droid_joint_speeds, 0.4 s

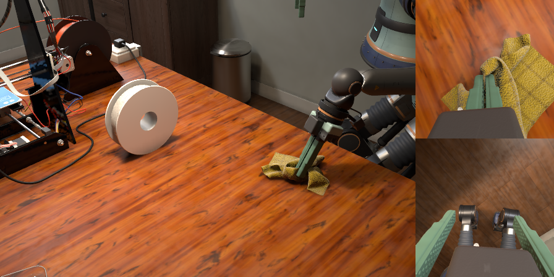R joints 119 0 -92 72 -61 97 -107, 408 51 979, 0 0 -100, 0 -100 0, 80. L joints 36 73 -19 63 67 -71 3, 476 671 790, 42 19 -89, 39 -92 -1, 2. Torso joints 193. Camera 641 1621 1475, 4 -85 -53, -100 -3 -4

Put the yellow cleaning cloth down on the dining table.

[0.00, 0.00, 0.00, -0.01, 0.00, 0.00, 0.00, 0.00, 0.61, -0.18, -0.12, 0.28, -0.33, -0.59, 0.30, 1.00, 0.000]
